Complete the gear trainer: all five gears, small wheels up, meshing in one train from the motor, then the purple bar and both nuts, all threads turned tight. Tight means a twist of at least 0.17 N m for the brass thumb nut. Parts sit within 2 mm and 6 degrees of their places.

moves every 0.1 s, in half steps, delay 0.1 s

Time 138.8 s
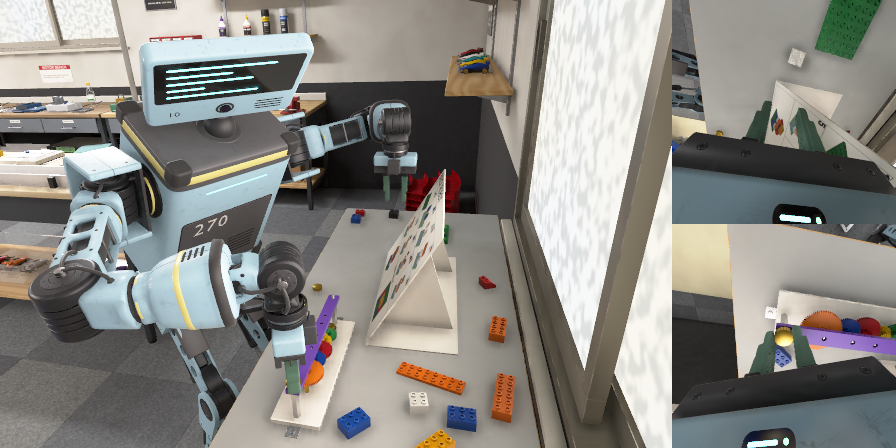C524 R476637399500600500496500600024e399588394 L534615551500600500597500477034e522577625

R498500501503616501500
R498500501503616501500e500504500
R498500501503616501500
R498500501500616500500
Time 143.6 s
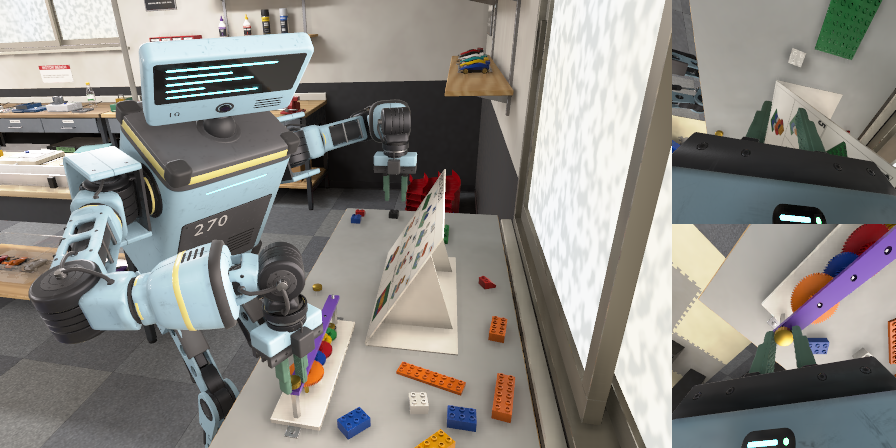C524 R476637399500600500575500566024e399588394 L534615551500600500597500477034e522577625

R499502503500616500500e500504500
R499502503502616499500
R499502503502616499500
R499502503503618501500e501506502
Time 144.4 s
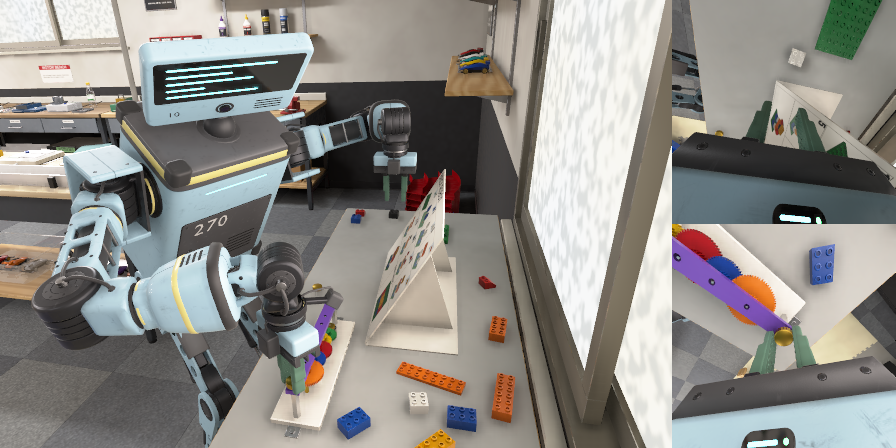C524 R476637399500600500557500418024e399591395 L534615551500600500597500477034e522577625

hold
R501502502500502500500
hold
R501502502500494500510
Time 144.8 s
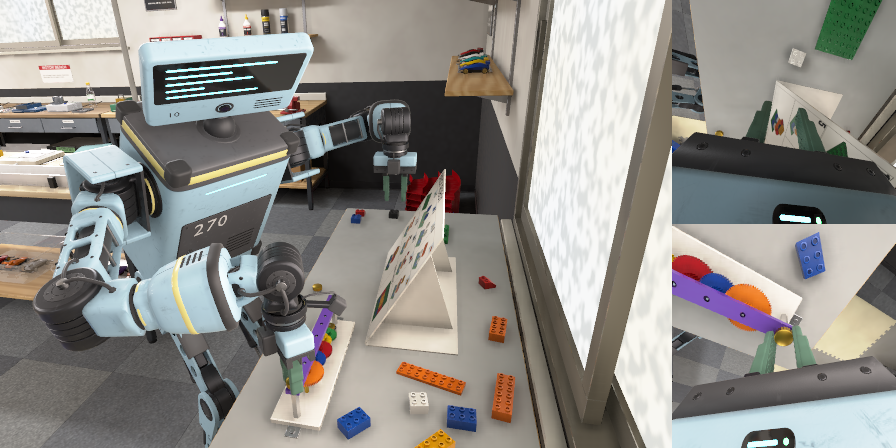C524 R476637399500600500545500411024e399592395 L534615551500600500597500477034e522577625

R501502502500466500507
R501500502500434500500e499490498
R500498500500408500500
R499498498500390500500
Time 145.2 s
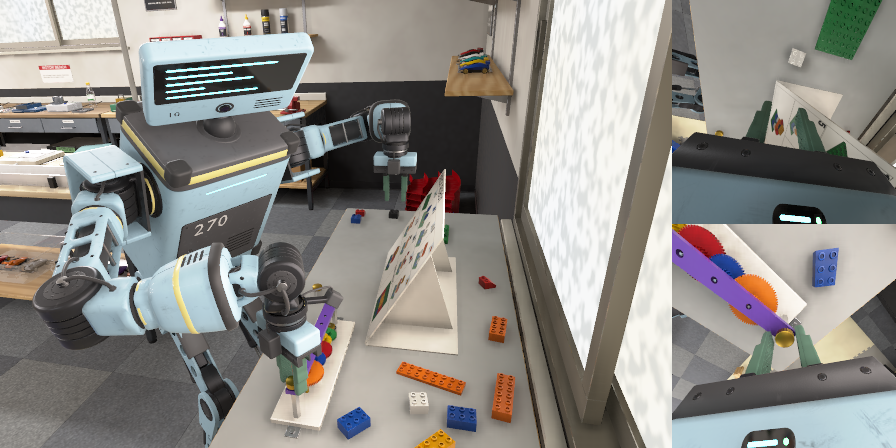C524 R476637400500600500573500432031e399591395 L534615551500600500597500477034e522577625

R500500500500384500500e499492498
R502500499500384500500
R500500500500384500500
R500500500500384500500e499490498
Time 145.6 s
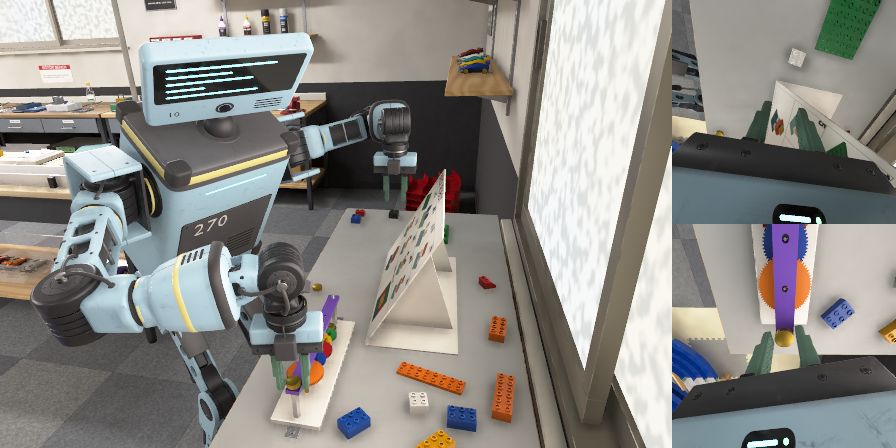C524 R476637400500600500599500512031e399590394 L534615551500600500597500477034e522577625

R500500500500384500500
R500500500500384500500
R500500500500384500500
R500500500500382500500e499490498
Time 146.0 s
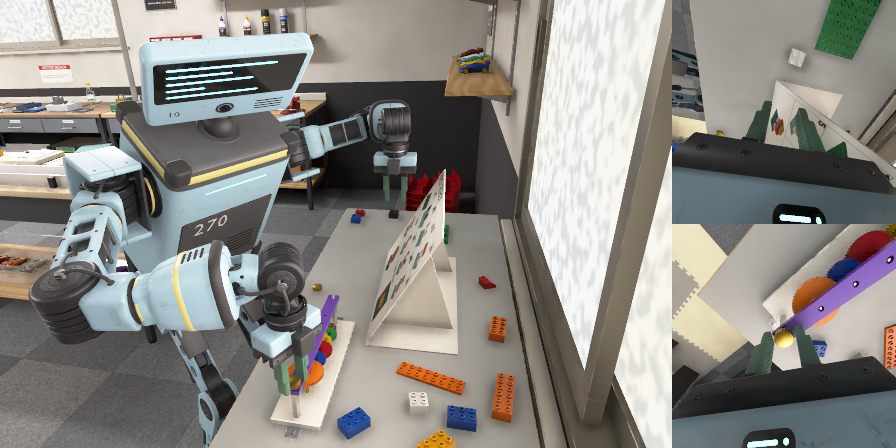C524 R476637400500600500554500584031e399589394 L534615551500600500597500477034e522577625

R500500500500382500500
R500500500500384500500
R500500500500384500500
R500500500499384498500e499490498
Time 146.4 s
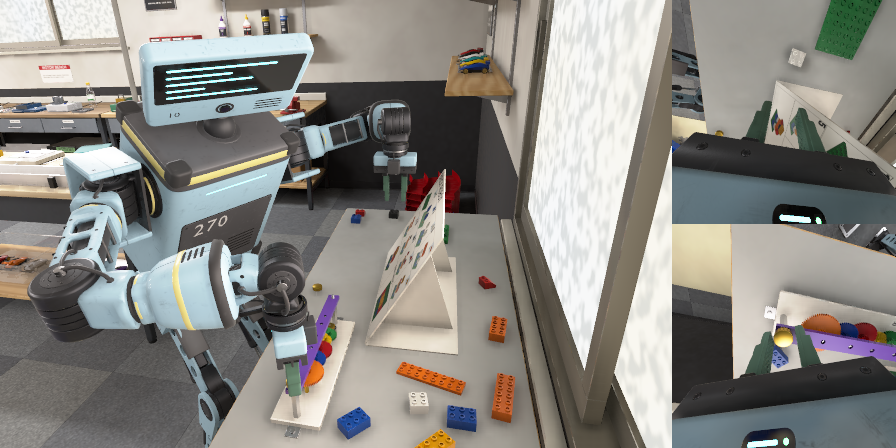C524 R476637400500600500468499595031e399587394 L534615551500600500597500477034e522577625

R500500500499384498500
R500500500500384500500
R500500500500384500500
R500500500500386500500e500494500
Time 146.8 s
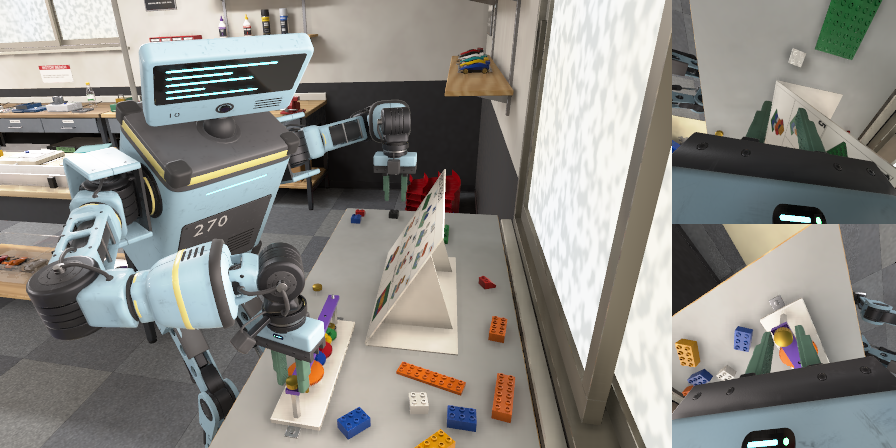C524 R476637400500600501407500536031e399586394 L534615551500600500597500477034e522577625

R500500500499400498500
R500498500499424498482
R500500500500486500500
R500500500500550500500e504496500
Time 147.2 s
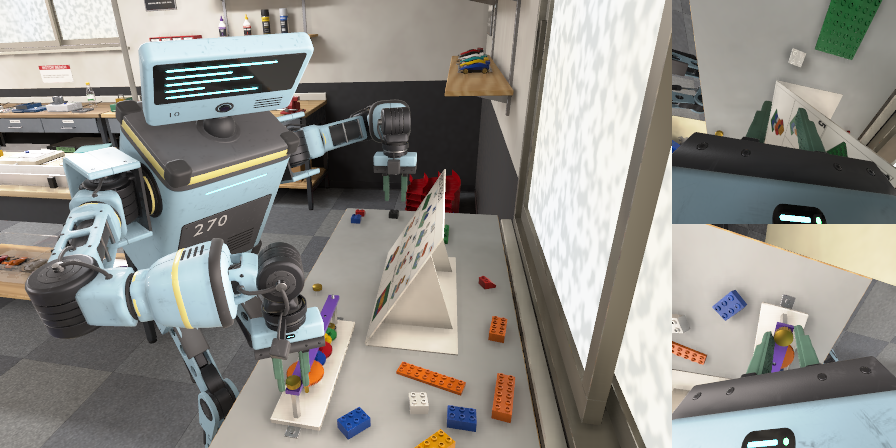C524 R476637400500600500404500473024e398586394 L534615551500600500597500477034e522577625

R500500500500590500500
R500500500500610500500
R500500500501616502500
R500500500501616502500e501502502
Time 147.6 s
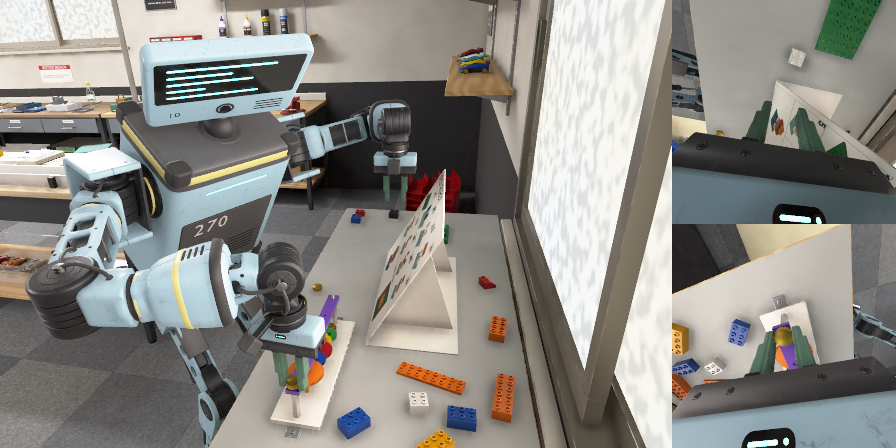C524 R476637400500600500409500542024e398586394 L534615551500600500597500477034e522577625

R500500500501616502500
R497500499501616502500
R498500501501616502500e500502500
R498500501501616502500
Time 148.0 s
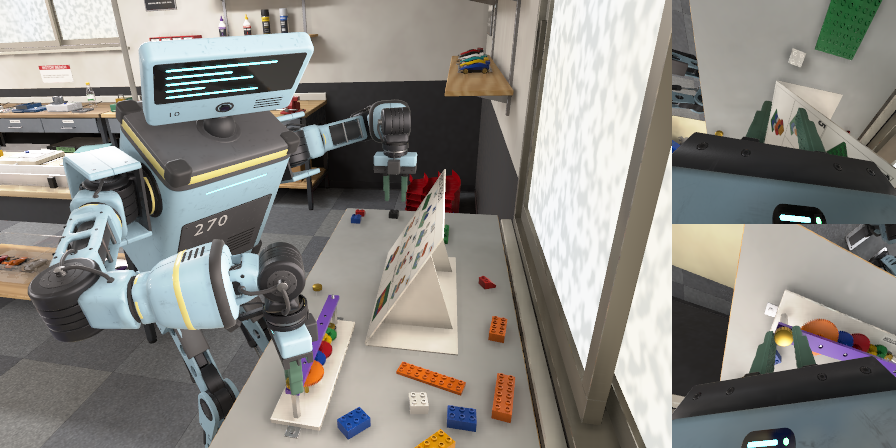C524 R476637399500600500474500597024e399587394 L534615551500600500597500477034e522577625

R498500501502618499500
R498500501502618499500e500504500
R498500501503616501500
R498500501503610501500
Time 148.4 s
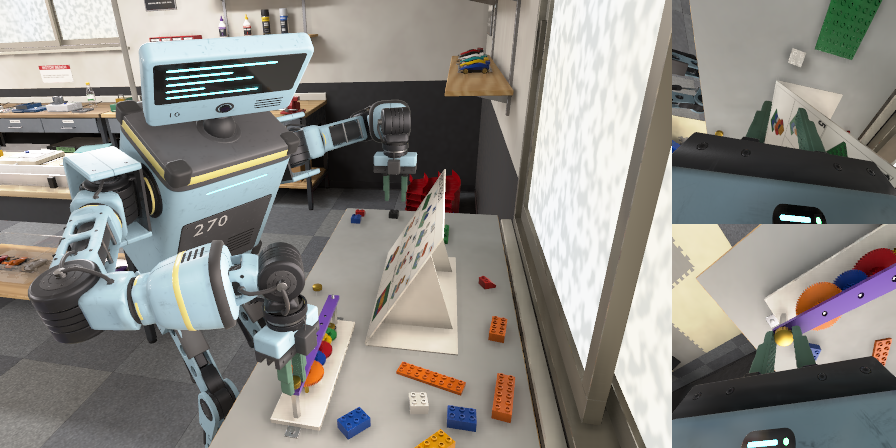C524 R476637399500600500558500581024e399588394 L534615551500600500597500477034e522577625

R500500500500476500500
hold
hold
hold
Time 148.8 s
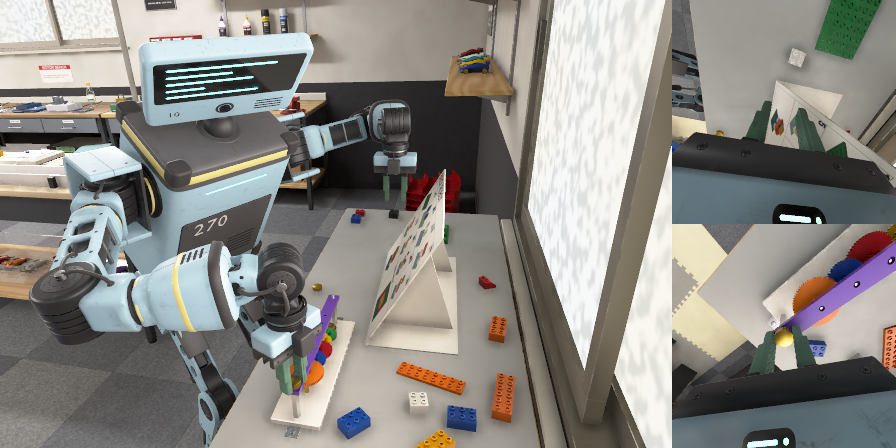C524 R476637399500600500559500581024e399589394 L534615551500600500597500477034e522577625

hold
R500500500500518500500e497496499
R500500500500534500500
R500500500500528500500
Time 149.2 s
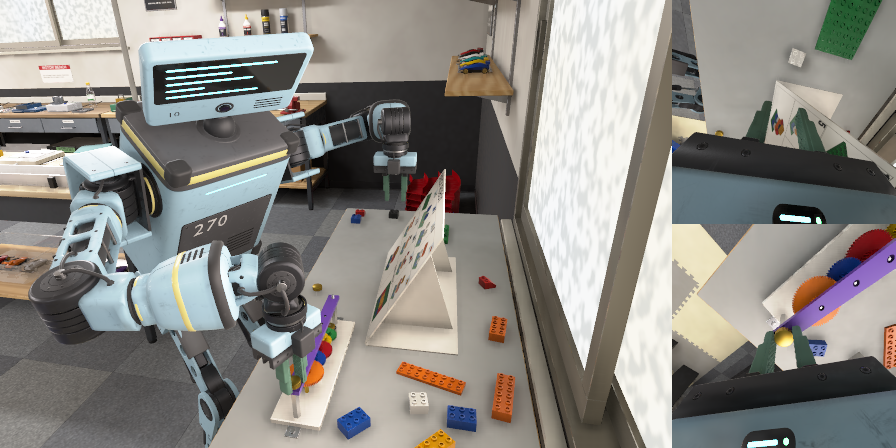C524 R476637399500600500565500576024e399589394 L534615551500600500597500477034e522577625

hold
hold
R500500500500502500514
hold
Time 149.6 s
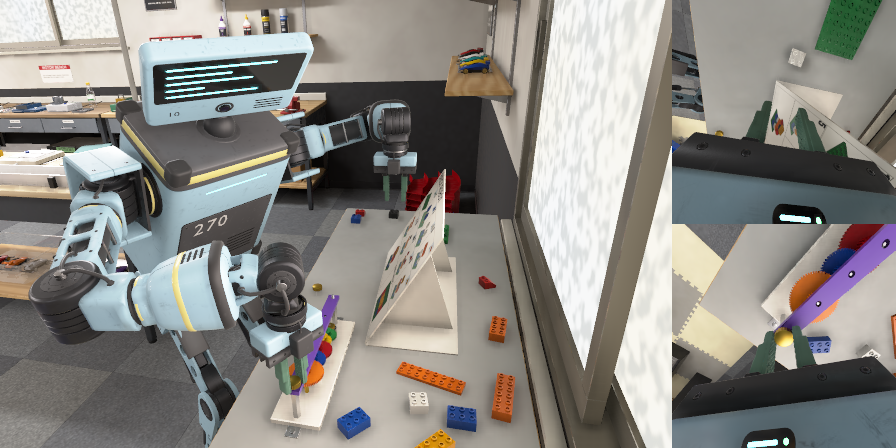C524 R476637399500600500571500570024e399589394 L534615551500600500597500477034e522577625

hold
hold
R501496502500500500497
R500478512
R501460528500496500500
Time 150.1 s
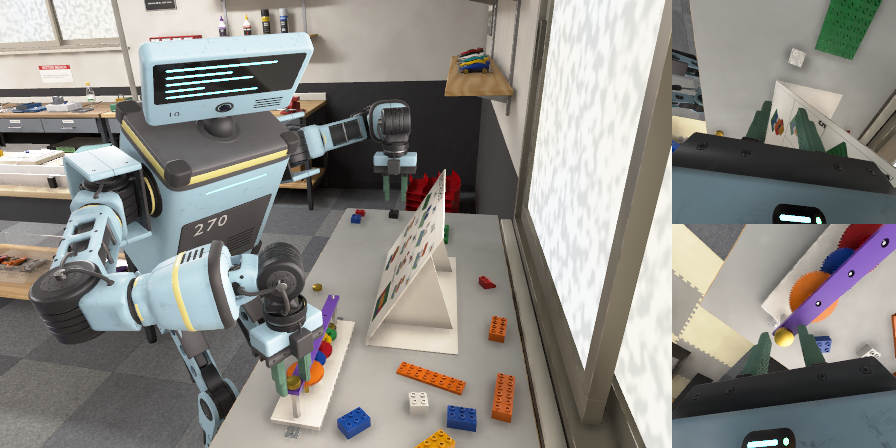C524 R476637399500600500572500570036e399588394 L534615551500600500597500477034e522577625

R502458563500486500500
R503468596500472500500e522484505
R502482610498456501500
R504492612498444501500
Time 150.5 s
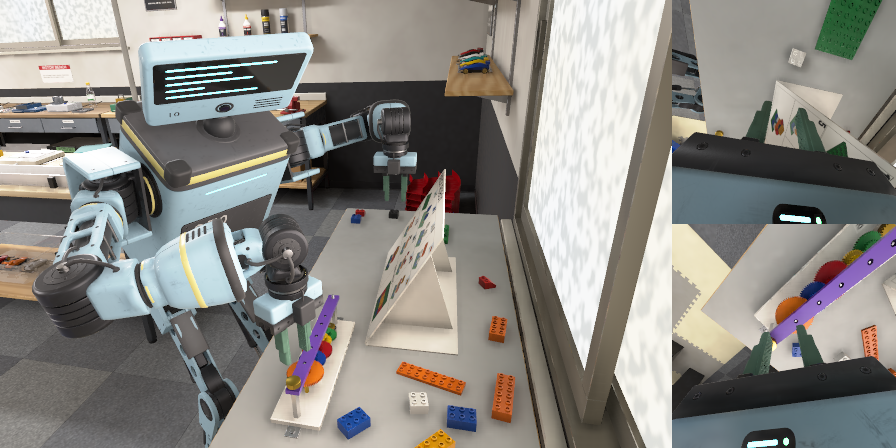C524 R476629413500600500563500577035e402585395 L534615551500600500597500477034e522577625

R503498608500436500500
R502502599501434502500
R503502596501434502500
R504502598501434502500e549496523
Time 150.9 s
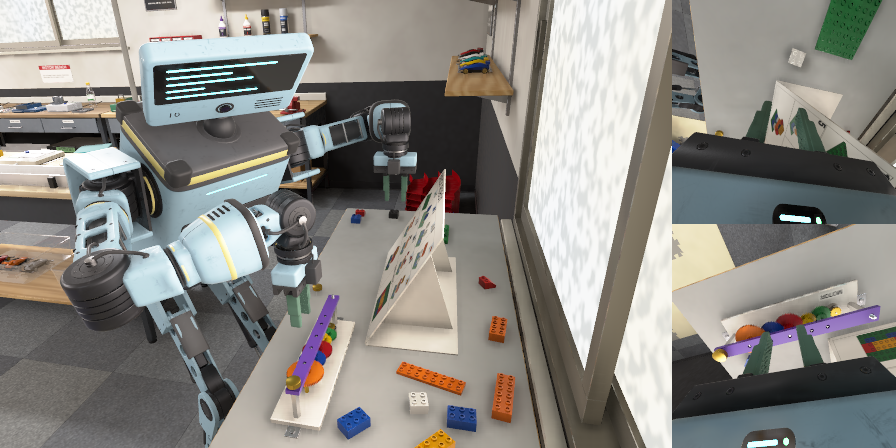C524 R477628436500600499522501598035e411586398 L534615551500600500597500477034e522577625

R502500599500432500500
R503500596500432500500
R503502596501434502500
R504502598501434502500
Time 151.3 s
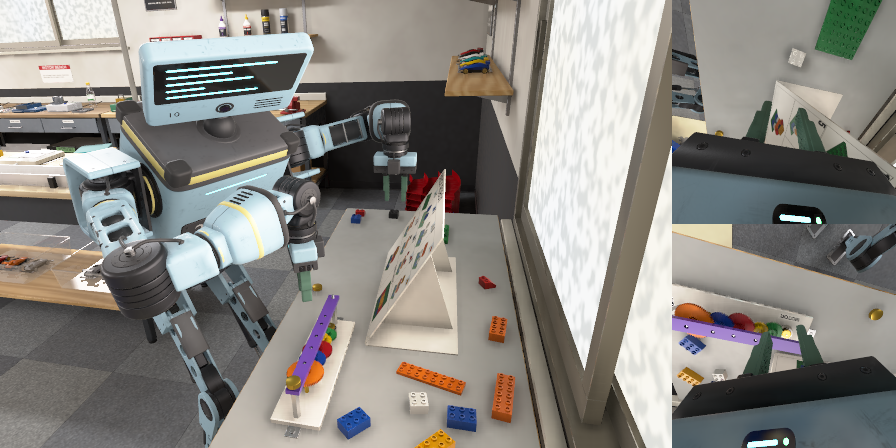C524 R477628457500600499471501596035e422585405 L534615551500600500597500477034e522577625

R504500598500434500500
R503502596500434500500
R503510596500434500500
R504520598500434500500
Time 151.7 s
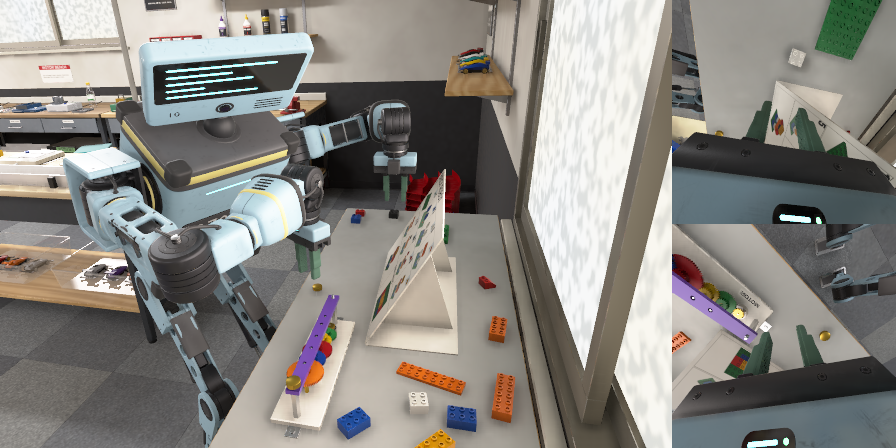C524 R478628479500600499428501569035e436586416 L534615551500600500597500477034e522577625

R504538598500440500500e550512566
R502554592501450502500e541520564
R501566564500466500500e526530547
R501570538502480499500e510534527
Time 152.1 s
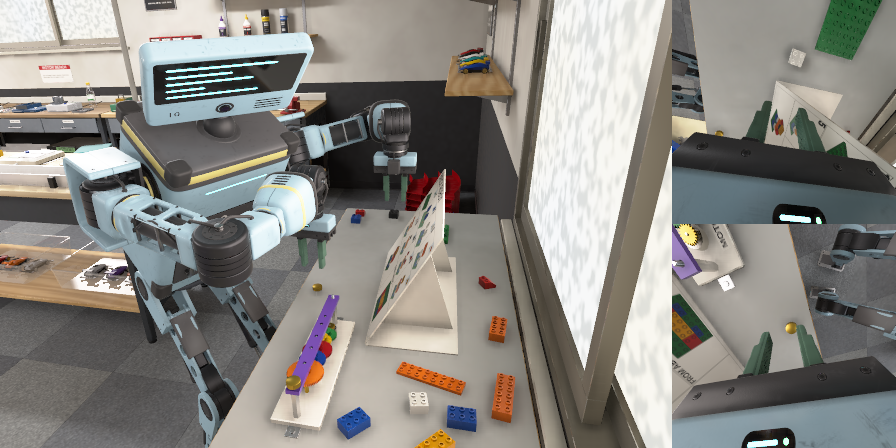C524 R479636500500600499405500530035e447588430 L534615551500600500597500477034e522577625

R501558516502490499500
R500540504
R500522500
R500506500500500500500
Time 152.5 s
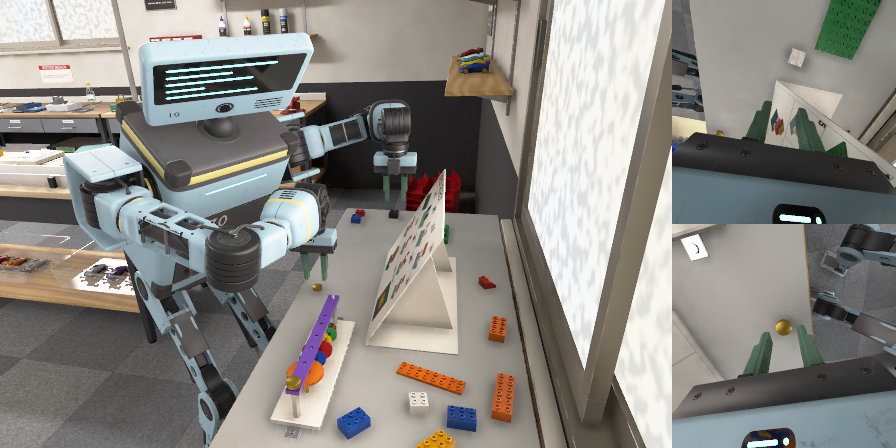C524 R479649505500600499402500520035e448595434 L534615551500600500597500477034e522577625

hold
hold
R500510500
R501522502
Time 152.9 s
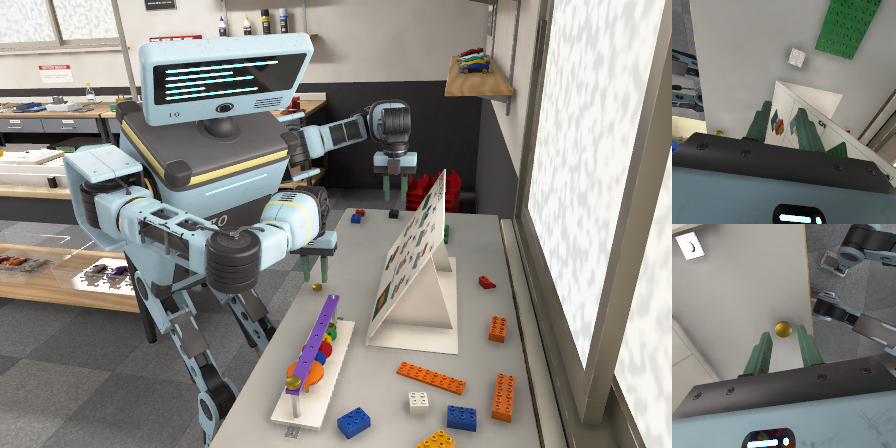C524 R479650505500600499402500520035e448595434 L534615551500600500597500477034e522577625

R503524501
R503522501
R501518502
R501514502
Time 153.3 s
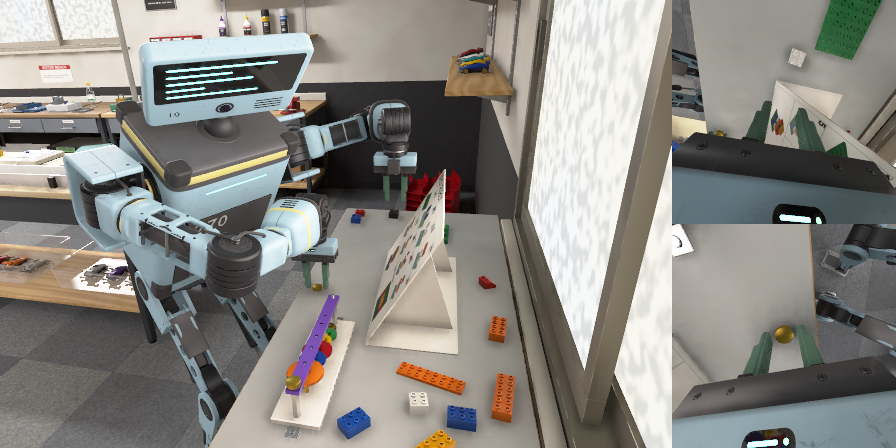C524 R479655506500600499402500520035e448598435 L534615551500600500597500477034e522577625

R500510500
R500506500
hold
hold
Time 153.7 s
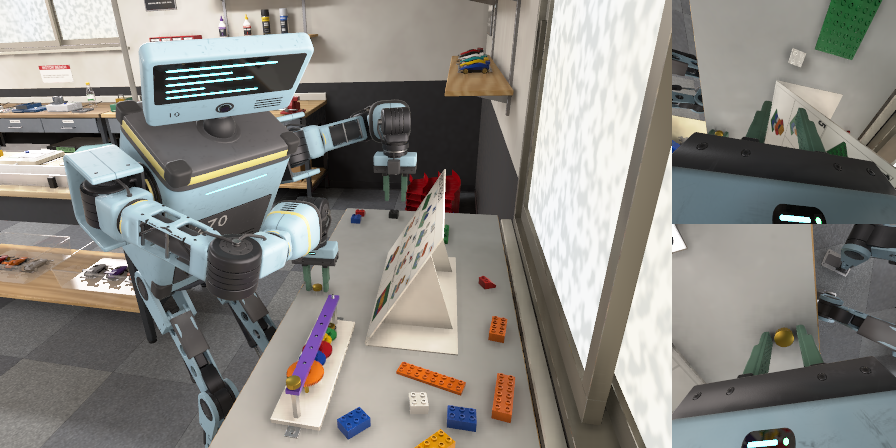C524 R479657506500600499402500520035e448599435 L534615551500600500597500477034e522577625

R500500500500500500478
hold
hold
hold
hold
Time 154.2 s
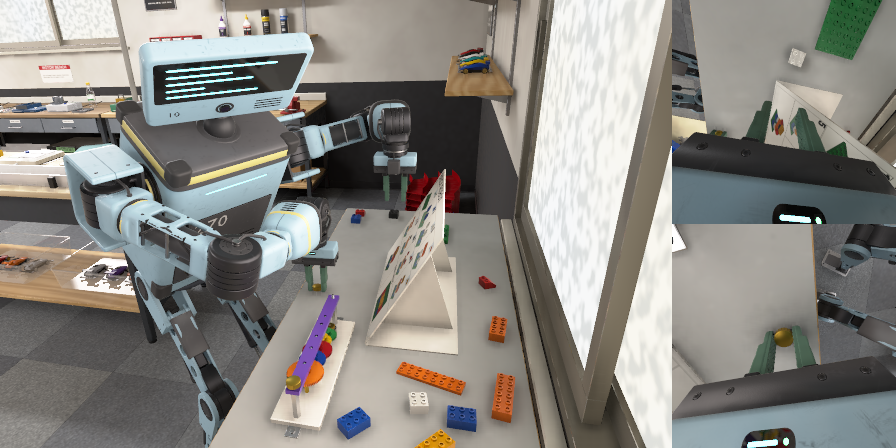C524 R479657506500600499402500520024e448599435 L534615551500600500597500477034e522577625

hold
R500474500
R500446500502498499500
R501422494500486500500
R505408485500472500500
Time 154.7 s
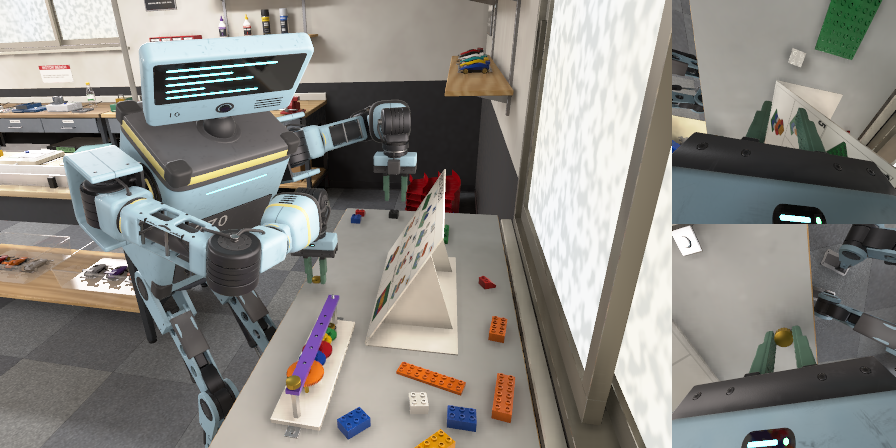C524 R479649506501600500402501518024e448596435 L534615551500600500597500477034e522577625

R509412473501456502500
R510430460499442503500
R515450445500436500500
R518466436500434500500
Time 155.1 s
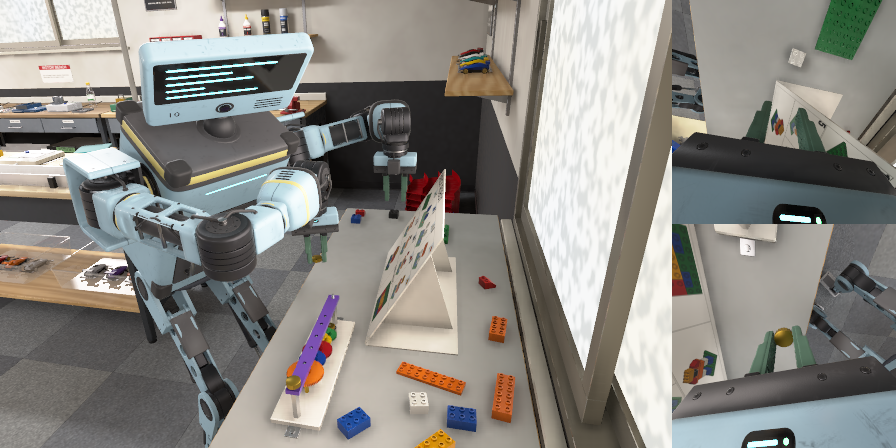C524 R481632498500600500402500481024e448586431 L534615551500600500597500477034e522577625

R521480429500434500500e473480458
R521492427500434500500e468486459
R521500427499434498500
R523504425499436498500
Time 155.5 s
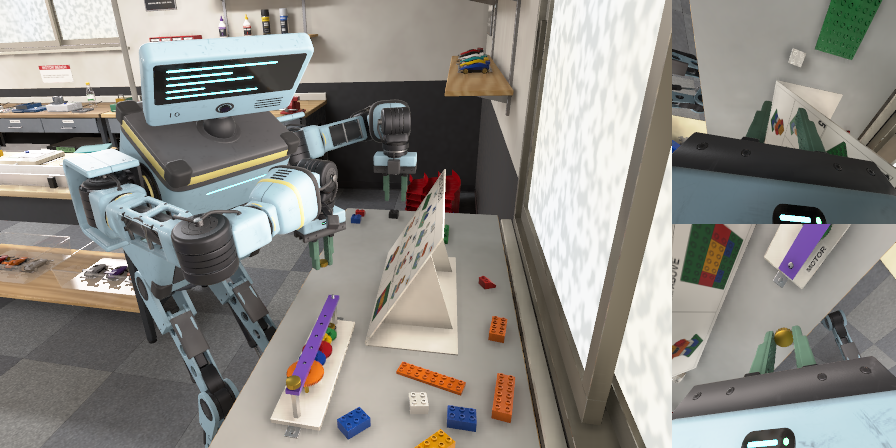C524 R486628483500600500423500436024e441582421 L534615551500600500597500477034e522577625

R520510425498446501500
R521512429498458501500
R513520451500474500500
R507524474
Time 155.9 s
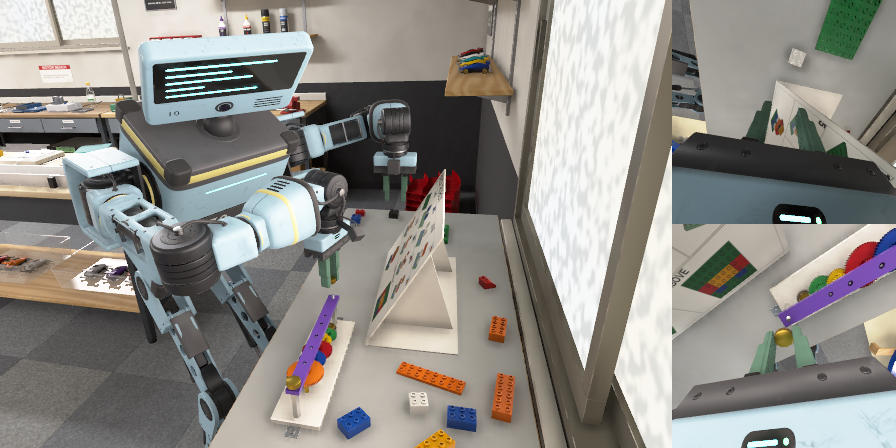C524 R490630467500600500451500413024e435583415 L534615551500600500597500477034e522577625

R503516491499496498500
hold
hold
hold
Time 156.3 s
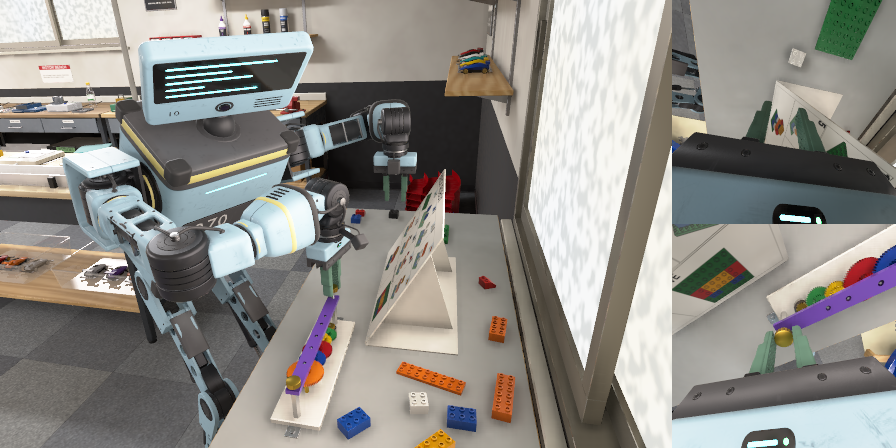C524 R491633465500600499454500411024e434584413 L534615551500600500597500477034e522577625

R500500500
R502502499
R502504499
R500506500
R500506500
R500508500
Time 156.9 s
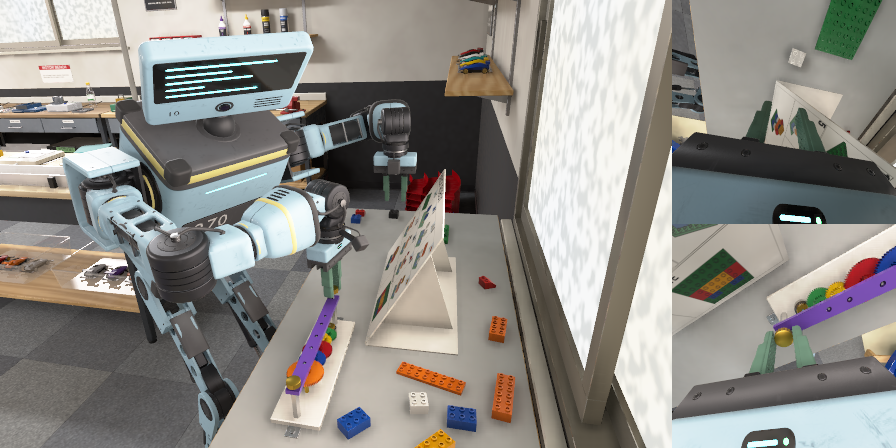C524 R491634465500600499454500411024e434585413 L534615551500600500597500477034e522577625

R500508500
R500508500
R500508500
R500508500
